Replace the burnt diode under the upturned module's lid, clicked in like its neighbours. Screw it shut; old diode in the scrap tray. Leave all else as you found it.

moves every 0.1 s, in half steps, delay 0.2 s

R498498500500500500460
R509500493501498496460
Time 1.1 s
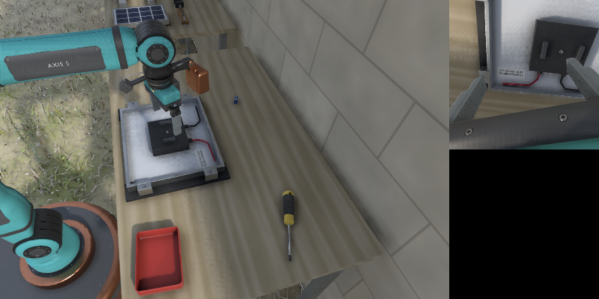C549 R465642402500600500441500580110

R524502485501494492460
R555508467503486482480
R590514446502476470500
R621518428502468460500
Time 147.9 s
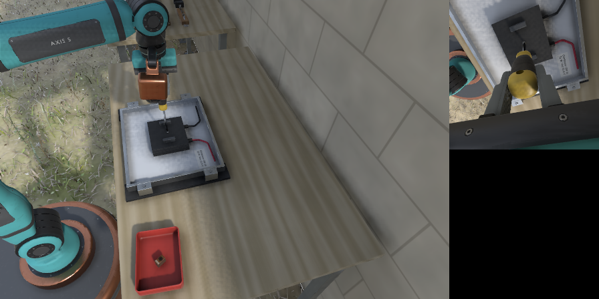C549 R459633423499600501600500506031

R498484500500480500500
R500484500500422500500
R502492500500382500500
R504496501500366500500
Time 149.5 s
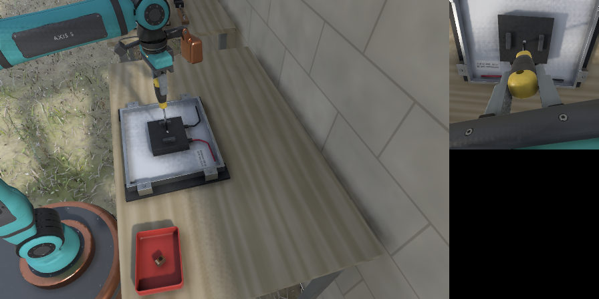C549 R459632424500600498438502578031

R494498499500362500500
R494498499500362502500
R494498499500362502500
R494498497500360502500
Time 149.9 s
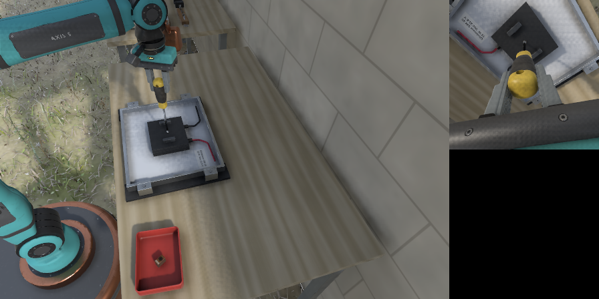C549 R459632424502600498402502519031

R494498497500360500500
R495498495500360500500
R495498495500364500500
R497504495500398500500
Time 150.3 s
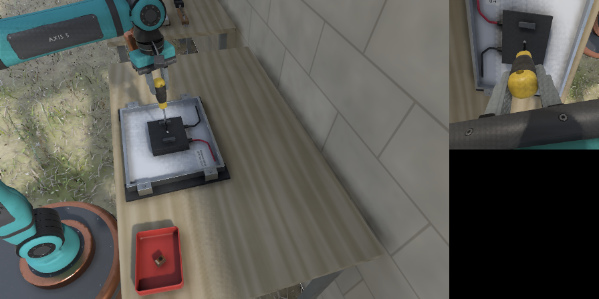C549 R458632424502600500419501441031

R496512497500446500500
R498514500500514500500
R500508502500574500500
R499504504500616500500
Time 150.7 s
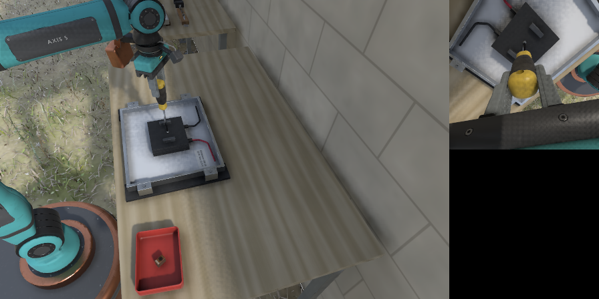C549 R458633424502600501469501405031

R502504502500634500500
R502504502500640500500
R502504500502640500500
R502504500500640500500
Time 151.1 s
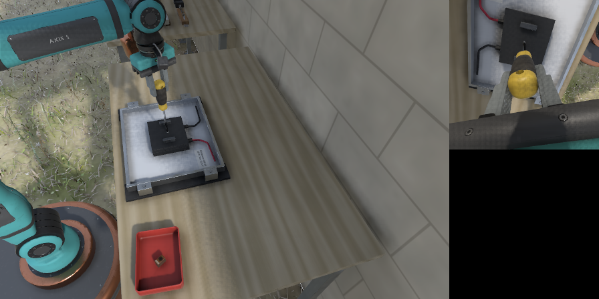C549 R458633424502600499419501441031

R502504498500640500500
R502504498500642500500
R503504496500642500500
R501504496500642500500
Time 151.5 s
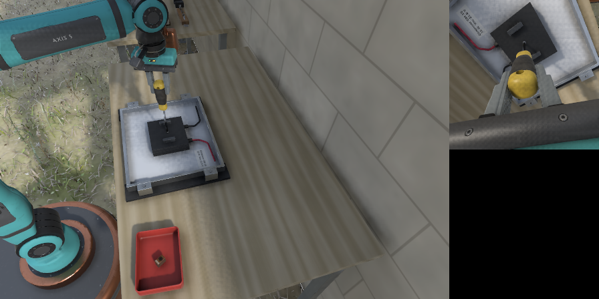C549 R459633425501600498402501518031

R501504496500640500500
R501504496500642500500
R501504496500642502500
R499504496500636502500
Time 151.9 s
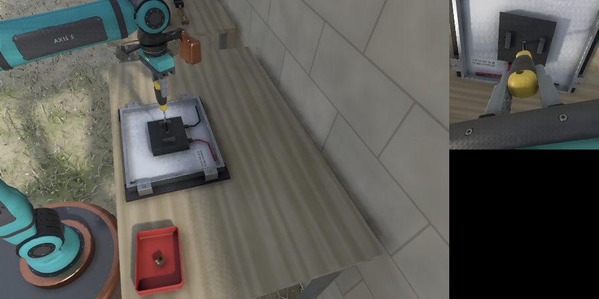C549 R459633424500600499445501584031

R498498500500464500500
hold
hold
hold
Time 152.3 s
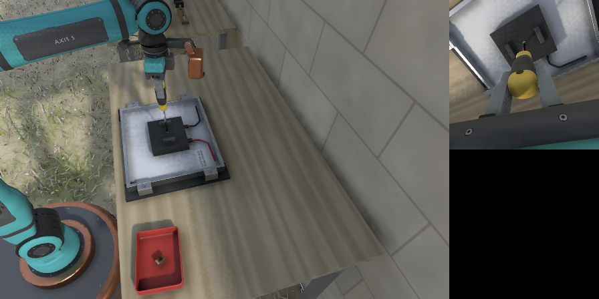C549 R459633424499600499492501600031

hold
hold
hold
R498496500500504500500
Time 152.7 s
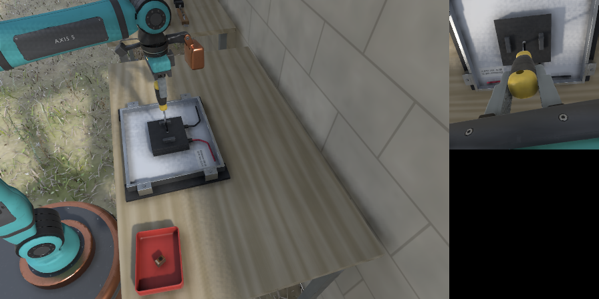C549 R459633424499600499459501591031

R498492500498510500500
R498488500
R498484500
hold
hold
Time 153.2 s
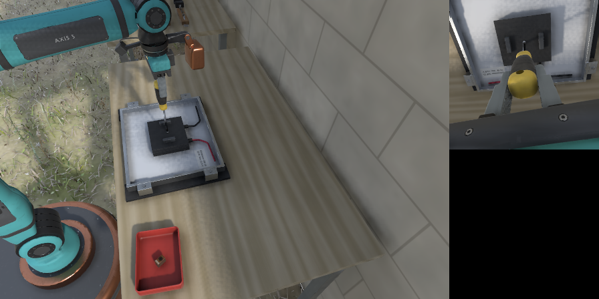C549 R459633424499600498463501593031

hold
R498496498
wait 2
R498488500
R500478498
